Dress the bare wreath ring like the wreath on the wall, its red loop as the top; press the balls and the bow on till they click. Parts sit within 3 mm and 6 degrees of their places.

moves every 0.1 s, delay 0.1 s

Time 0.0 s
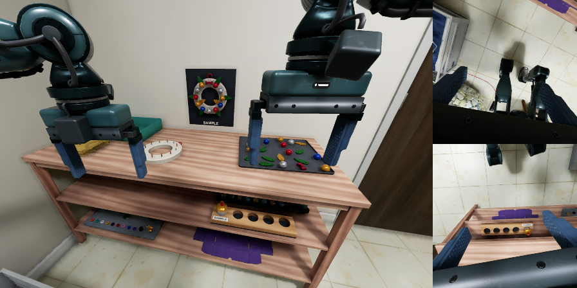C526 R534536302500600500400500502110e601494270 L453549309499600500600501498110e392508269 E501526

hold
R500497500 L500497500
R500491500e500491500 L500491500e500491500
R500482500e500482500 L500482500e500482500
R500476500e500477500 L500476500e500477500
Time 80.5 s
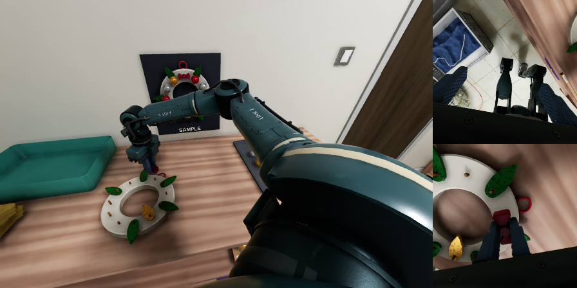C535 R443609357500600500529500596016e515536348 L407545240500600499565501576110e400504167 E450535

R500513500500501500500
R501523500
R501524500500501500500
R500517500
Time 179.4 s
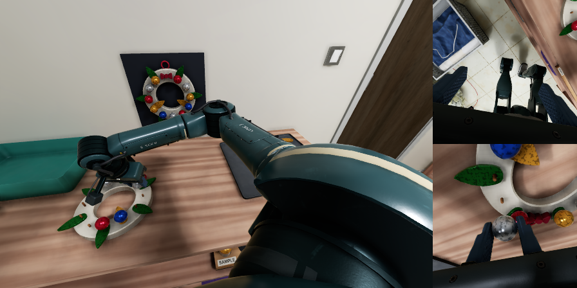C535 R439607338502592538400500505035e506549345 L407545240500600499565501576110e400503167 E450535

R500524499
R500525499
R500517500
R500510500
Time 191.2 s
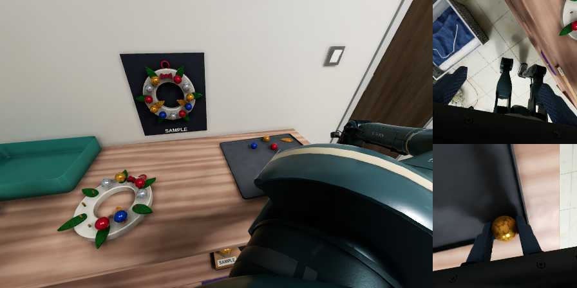C535 R626622366500600500598500519035e611543297 L407545240500600499565501576110e400503167 E450535

R478466498500502500500
R462471498500503501500
R451482497500503501500e501491492
R446491497500503500500
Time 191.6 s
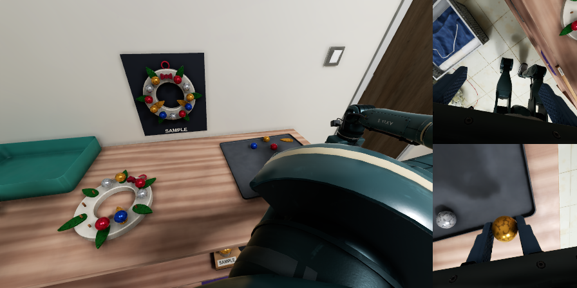C535 R617608365500600500599500516035e612537292 L407545240500600499565501576110e400503167 E450535

R443497496499503500500
R442499496499503501500
R442500495500503501500e497499510
R442501495500504500500e497501512
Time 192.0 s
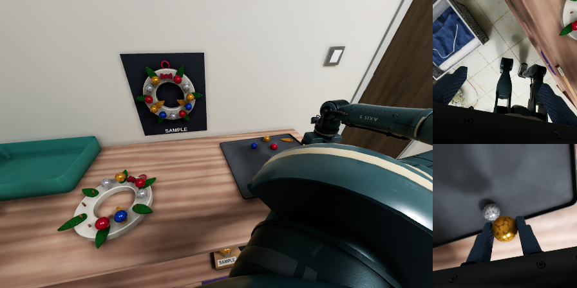C535 R597605364501600500599499512035e611533293 L407545240500600499565501576110e400503167 E450535

R442500494500503500500e495501517
R442500494499503501500e493501522
R443500493500503501500e492503523
R443500492500503500500e489506528
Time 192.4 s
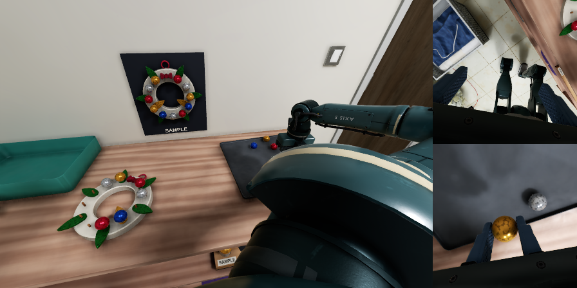C535 R570605361500600500600500507035e609534300 L407544240500600499565501576110e400503167 E450535

R443500491500503500500
R443500491500504500500
R443500489500504501500
R443500488499503501500
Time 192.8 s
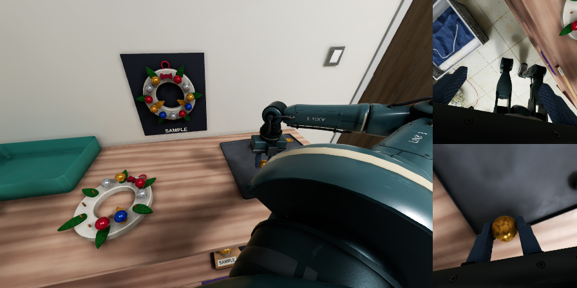C535 R545606358501600501600499503035e603536313 L407545240500600499565501576110e400503167 E450535

R443500488499503500500
R444500487500503500500
R444500486500503500500
R444500485500503500500
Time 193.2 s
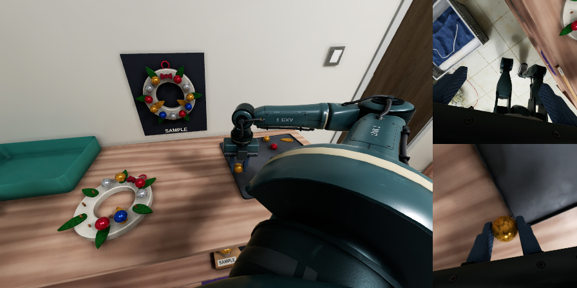C535 R522606352500600500600500498035e592541329 L407545240500600499565501576110e400503167 E450535

R444500484500503500500
R445500483500503500500
R445500483500503501500e449513525
R445500482500503501500e446510521
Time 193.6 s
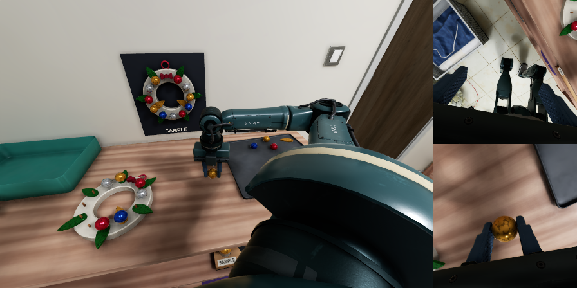C535 R498606346501600500600499494035e572548343 L407545240500600499565501576110e400503167 E450535

R445500481500503500500e442509517
R445500480500503500500e440509512
R446500480500503501500e442507507
R446500479500503501500
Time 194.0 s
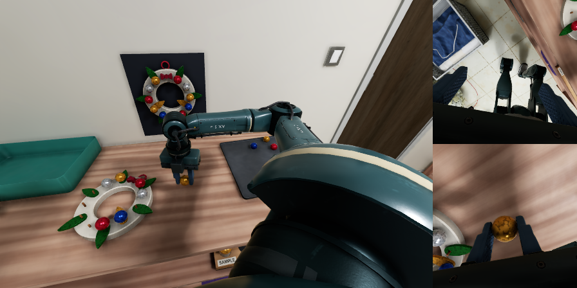C535 R478606339501600500600499490035e548553350 L407545240500600499565501576110e400503167 E450535

R446500479500503500500
R447500479500503500500
R452501481501503501500
R459502483501503501500
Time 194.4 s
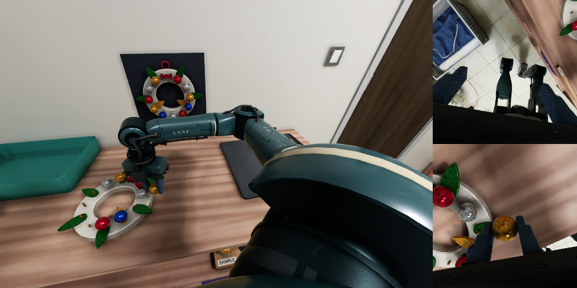C535 R455606330501600500599499486035e524555350 L407545240500600499565501576110e400503167 E450535

R470504488
R480505492
R490504496
hold
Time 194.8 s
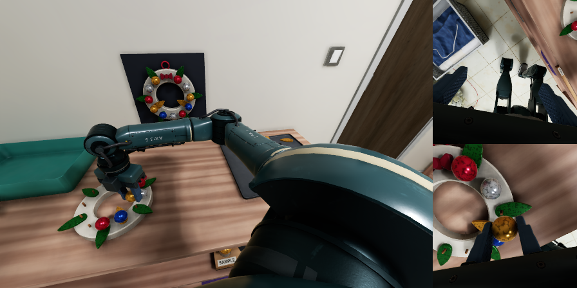C535 R439607324500600501598500482035e510556346 L407545240500600499565501576110e400503167 E450535

hold
hold
hold
R508502501
R516505503
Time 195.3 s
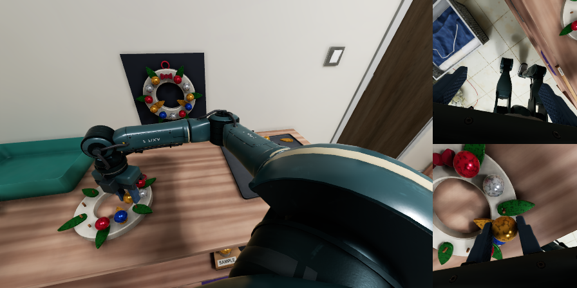C535 R438608324500600501598500482035e509556345 L407545240500600499565501576110e400503167 E450535

R525509504
R530511505
R533514505
R532517505
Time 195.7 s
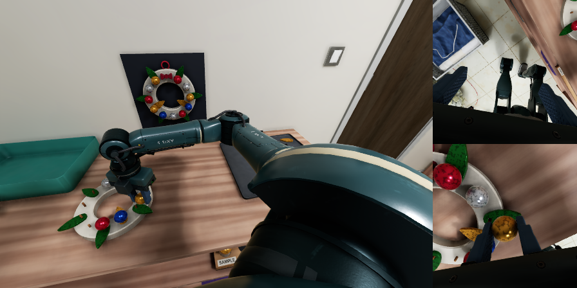C535 R447611325500600501598500482035e518558348 L407545240500600500565501576110e400503167 E450535

R524519504
R514518502
R506517500
R501514499
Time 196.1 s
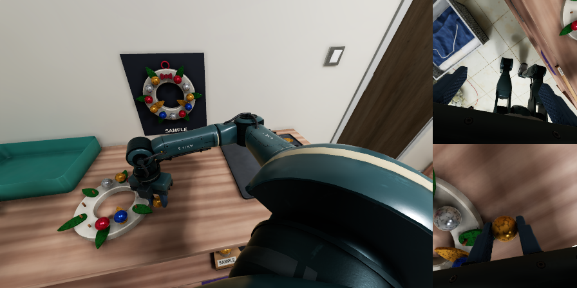C535 R457617327500600501598500482035e528561349 L407545240500600500565501576110e400503167 E450535

R499509498500501500500
R498503496
R498500495
R498499495
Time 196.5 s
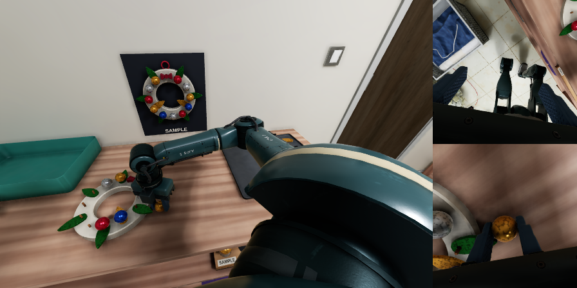C535 R457622326500600500598500481035e528562349 L407545240500600499565501576110e400503167 E450535

hold
hold
R500500499
R500500500
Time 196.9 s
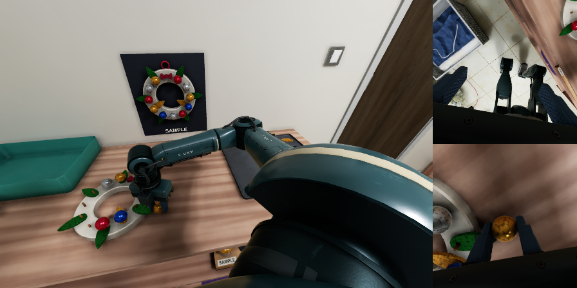C535 R457622324500600500598500481035e527563349 L407545240500600499565501576110e400503167 E450535

R501499501
R502497503
R501489502e503491503
R497481501
